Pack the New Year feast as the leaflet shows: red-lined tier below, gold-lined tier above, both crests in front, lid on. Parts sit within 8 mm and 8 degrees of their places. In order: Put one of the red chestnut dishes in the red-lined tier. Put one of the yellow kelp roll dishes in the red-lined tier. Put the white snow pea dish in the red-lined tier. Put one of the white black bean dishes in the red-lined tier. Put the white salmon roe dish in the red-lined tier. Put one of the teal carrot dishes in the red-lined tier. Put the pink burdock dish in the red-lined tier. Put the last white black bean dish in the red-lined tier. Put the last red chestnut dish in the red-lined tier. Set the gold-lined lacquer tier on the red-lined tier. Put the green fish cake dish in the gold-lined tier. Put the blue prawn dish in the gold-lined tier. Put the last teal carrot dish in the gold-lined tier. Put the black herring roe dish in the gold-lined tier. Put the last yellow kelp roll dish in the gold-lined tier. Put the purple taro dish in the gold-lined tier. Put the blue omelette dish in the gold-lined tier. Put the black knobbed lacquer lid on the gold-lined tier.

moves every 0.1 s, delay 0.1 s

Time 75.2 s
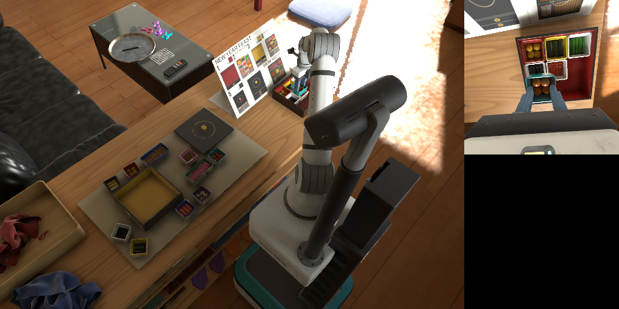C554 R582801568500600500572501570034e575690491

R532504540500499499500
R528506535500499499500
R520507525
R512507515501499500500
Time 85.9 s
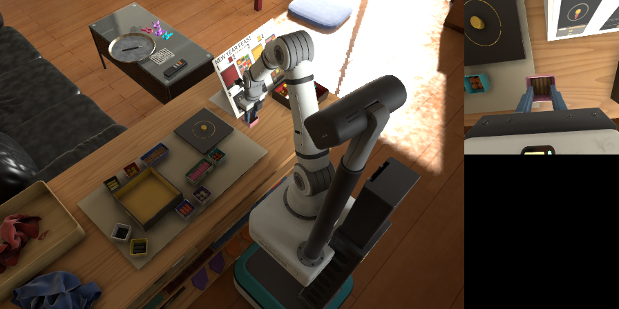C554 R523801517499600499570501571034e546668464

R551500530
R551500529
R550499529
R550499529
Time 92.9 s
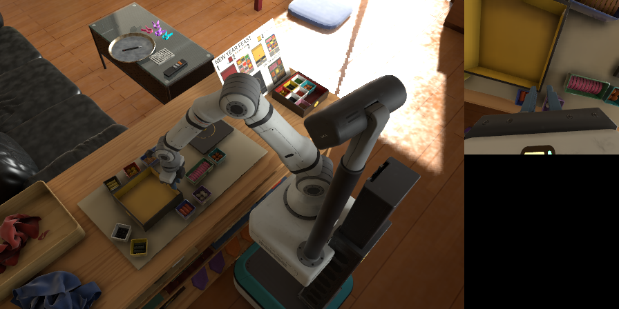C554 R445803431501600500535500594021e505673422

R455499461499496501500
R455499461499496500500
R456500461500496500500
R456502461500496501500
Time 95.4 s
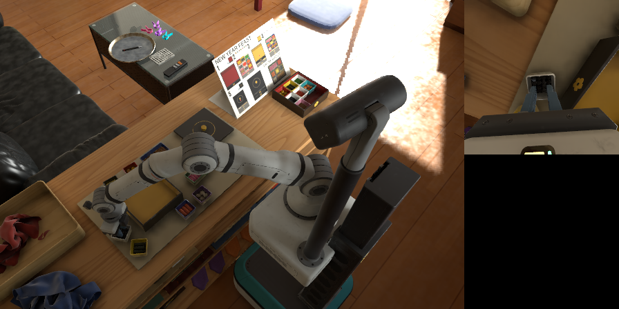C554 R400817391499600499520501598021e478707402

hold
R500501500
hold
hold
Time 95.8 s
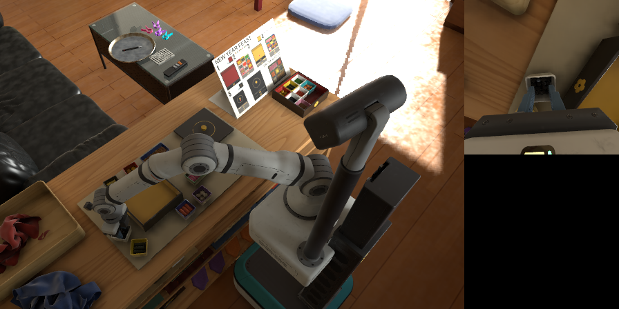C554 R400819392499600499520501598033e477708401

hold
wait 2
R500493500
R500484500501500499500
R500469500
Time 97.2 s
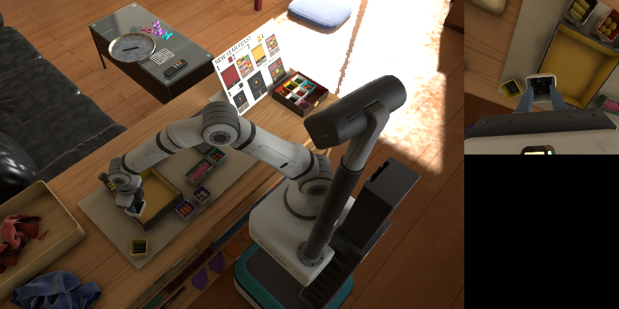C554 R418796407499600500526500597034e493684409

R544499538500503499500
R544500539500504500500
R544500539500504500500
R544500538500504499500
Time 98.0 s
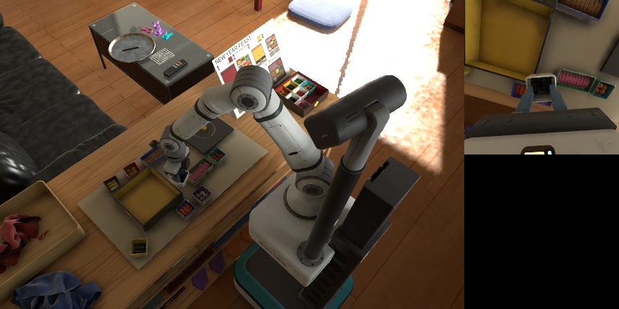C554 R456795441500600500536500593034e516666426

R544500539500504500500
R544500539500504499500
R544500538500504499500
R544499538501503499500
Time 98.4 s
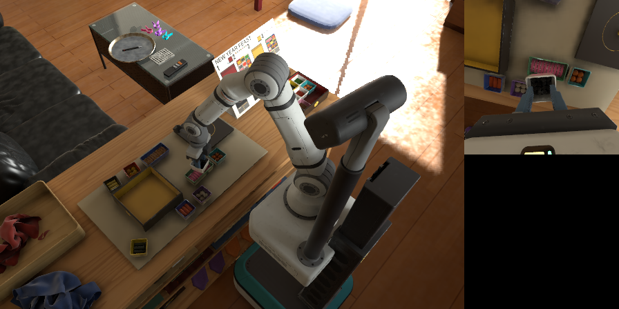C554 R472795455500600499541501591034e523663431

R544499539501503500500
R544500540501504500500
R544500539500504499500
R544500539500504499500
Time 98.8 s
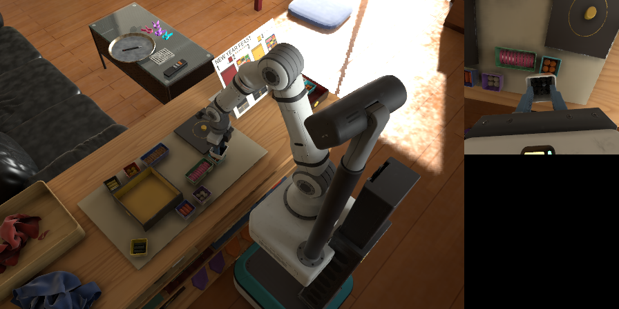C554 R493796473499600499546501589034e535660439

R544499540501504499500
R544499540501503499500
R543499539501503499500
R544500539501504500500
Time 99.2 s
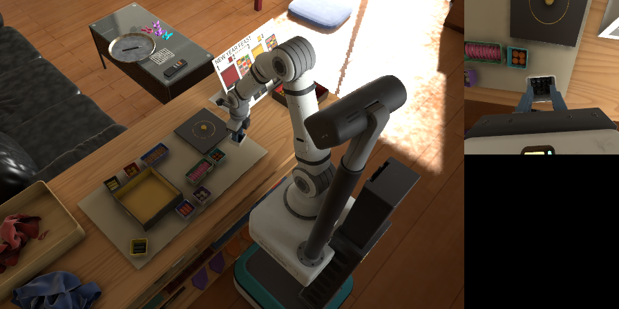C554 R509795487500600499550501586034e541660444

R544500540501504500500
R544499541500504499500
R544499540500504499500
R544500540500503499500
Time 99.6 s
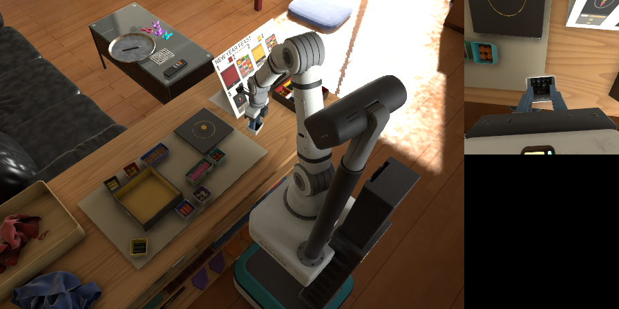C554 R527795503499600499555501583034e549661452

R544500540501503499500
R544500540501504499500
R544499540501504499500
R544499540500504500500
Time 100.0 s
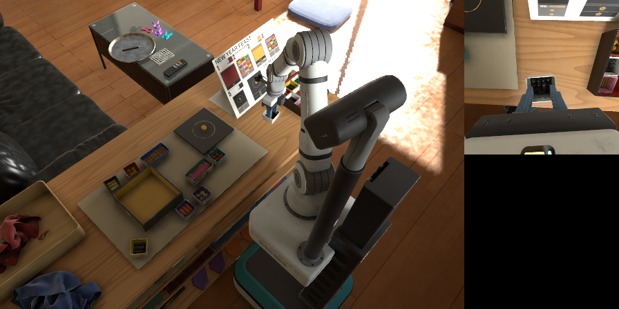C554 R545796519500600500560500580034e557664460

R544499540500503500500
R544500540500503499500
R544500540501504499500
R544500540501504499500
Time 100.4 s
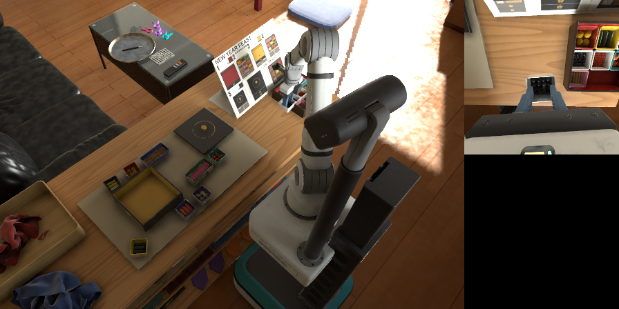C554 R566796537500600500564501577034e567670472

R545500539500504499500
R544502539500504500500
R543506539501504500500
R540511536501503500500
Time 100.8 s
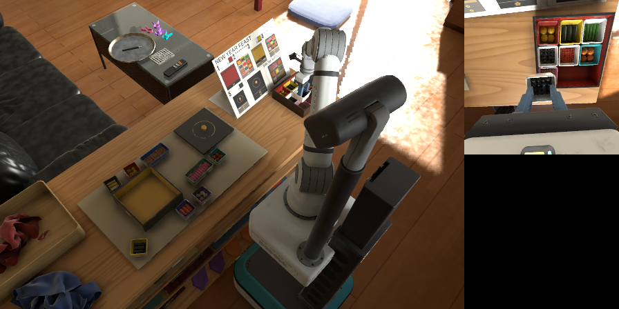C554 R582796551499600499568501573034e574677479

R534516530500503499500
R523518520
R512516511
R504511504
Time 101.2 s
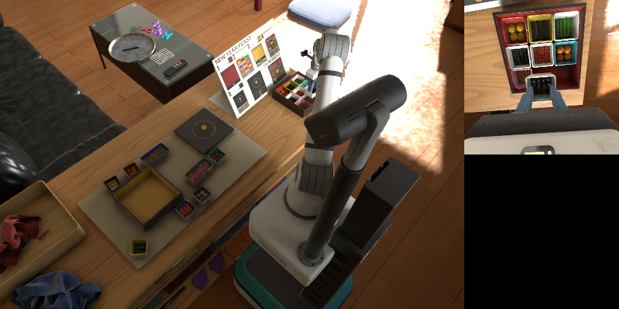C554 R594803562500600499570501571034e581687488

R501506501
R500502501
hold
hold
hold
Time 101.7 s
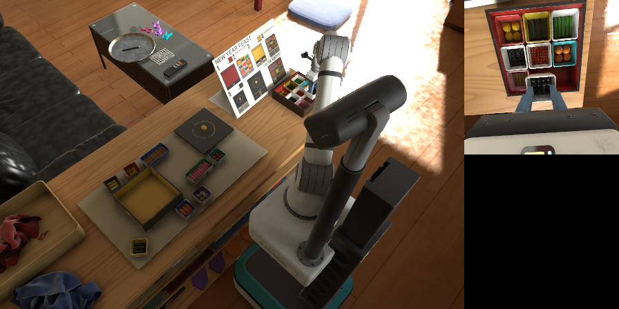C554 R594806563500600500570500571034e582690490

R500504500501501500500
R500509501
R500516501
R499521501
R499523500
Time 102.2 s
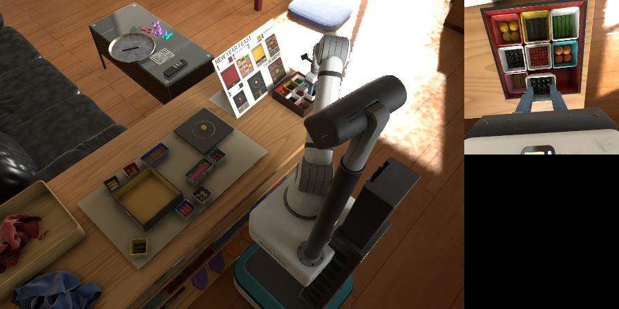C554 R594809563500600500571500571034e582692491

R500521500
R501516500
R500512500
R500507500
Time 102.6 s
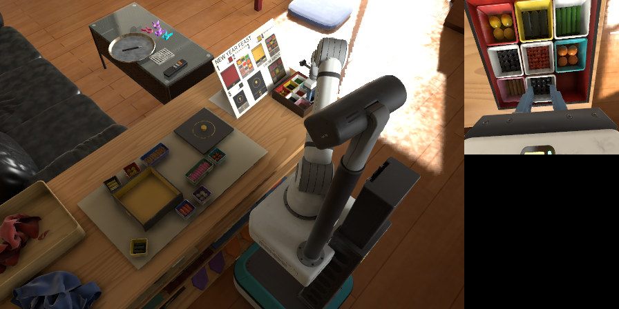C554 R594818563500600500571500571034e583696495

R500504500
hold
hold
R500502500500500500490
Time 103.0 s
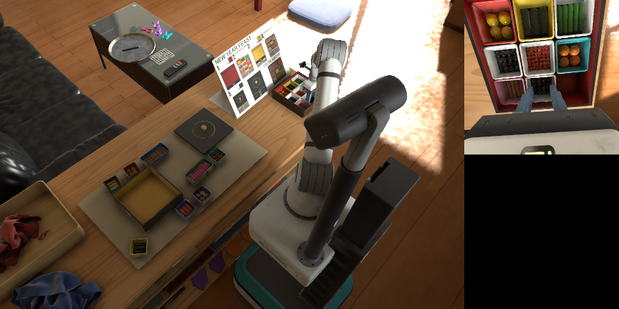C554 R594820563500600500571500571034e583698495

R500502500500500500490
R500502500500500500490
R500501500500500499495
R500496499
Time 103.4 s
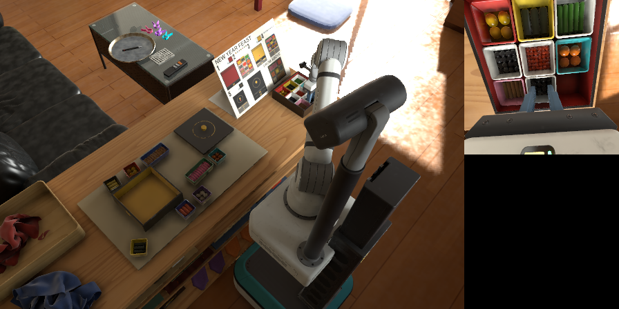C554 R594820563499600500571500571021e583698495

R500489499
R498478499
R496465498
R484466491
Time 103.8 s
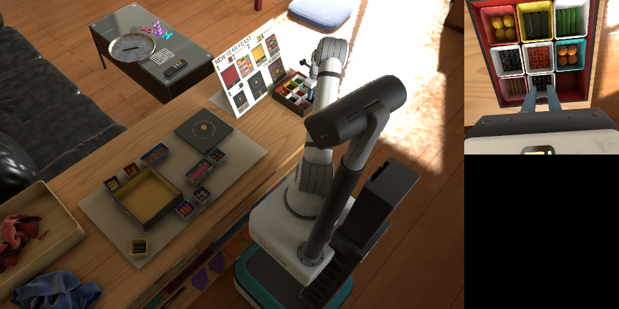C554 R594814563500600500571500571021e582695494

R466480481
R451494475
R447499473500501500500
R448499473
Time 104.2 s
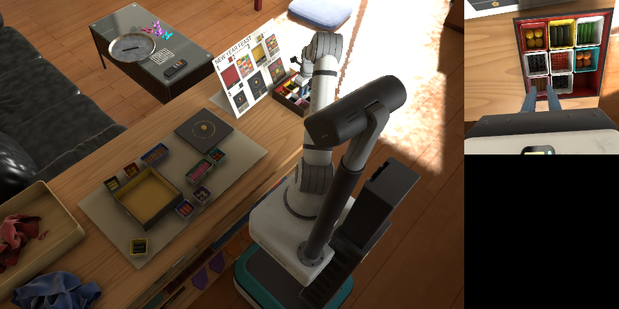C554 R579807555501600501571499570021e575685487

R449499472499501501500
R448499473499501501500
R448499473
R448498472500501500500
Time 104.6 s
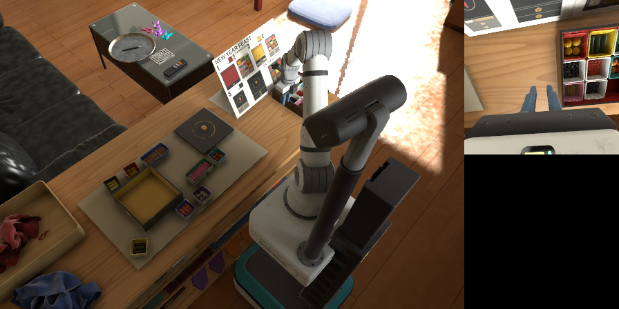C554 R558806544500600500572500569021e564679482

R448499472
R448500472500501501500
R448500473499501501500
R448499473499501501500
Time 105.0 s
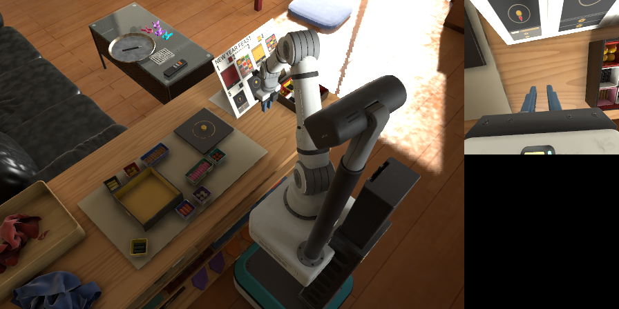C554 R533806531500600500573499568021e550674474

R448500473
R448500472500501501500
R448500473
R448499473
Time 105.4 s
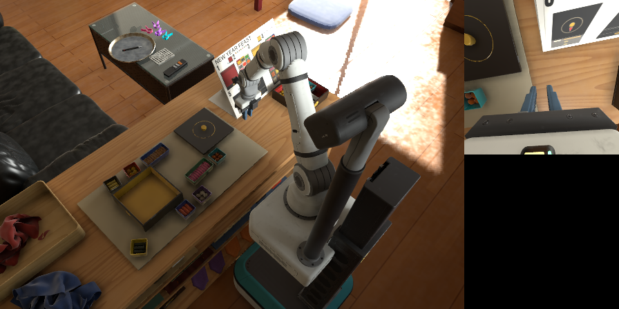C554 R512806520500600500574500567021e539673468

R448500472500501500500
R448500472
R448500473499501501500
R448499473
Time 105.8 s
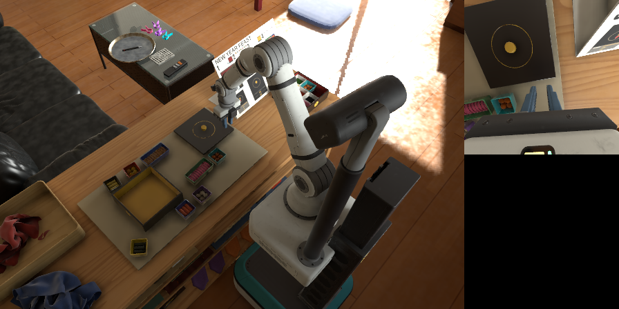C554 R493806510501600501575499566021e530674464

R448500473
R447500472500501500500
R448500472
R448499473500501501500
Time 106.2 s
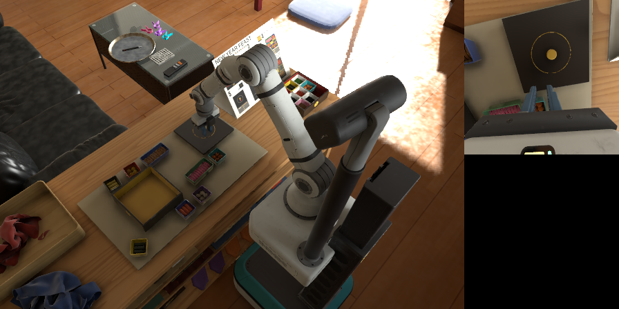C554 R471806498501600500576499565021e519676458

R449500473
R448500473
R448500472499501500500
R448499472
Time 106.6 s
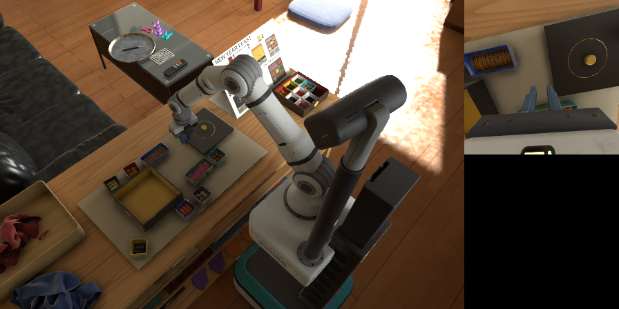C554 R450806487500600500576499565021e508681452

R448499473500501501500
R448500473
R449500473
R449501473500501500500
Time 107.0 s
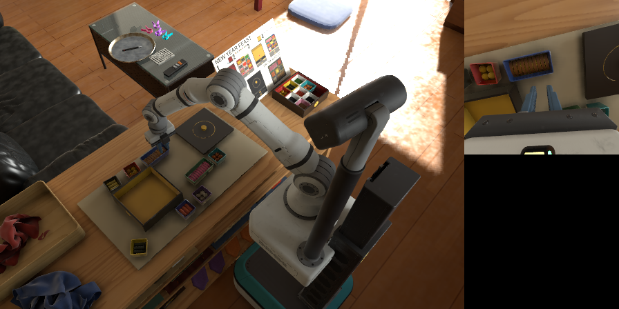C554 R428806476500600500577500564021e497688446

R448502472
R450506473500501501500
R454509476
R464512481
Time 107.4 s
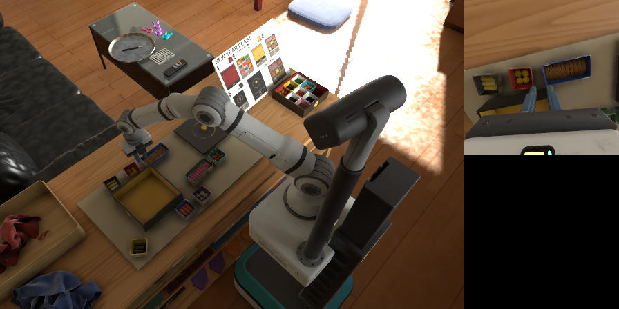C554 R407808464501600501578499563021e486700440

R476514488
R488512494
R495508498
hold
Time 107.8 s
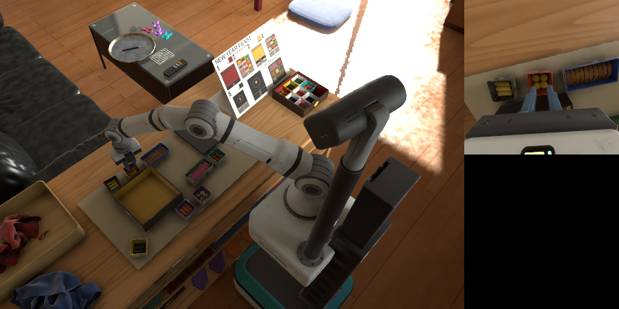C554 R398813460500600500578499563021e479711437

R500501500
hold
hold
R500501500
R500504500499501500500
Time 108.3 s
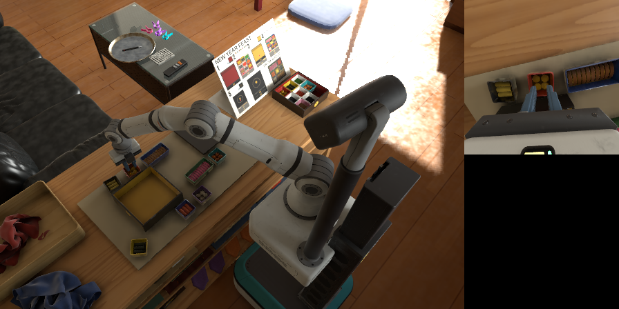C554 R398813460500600500578500563021e479712437

R500506499
R501506499
R501505499
R500505500
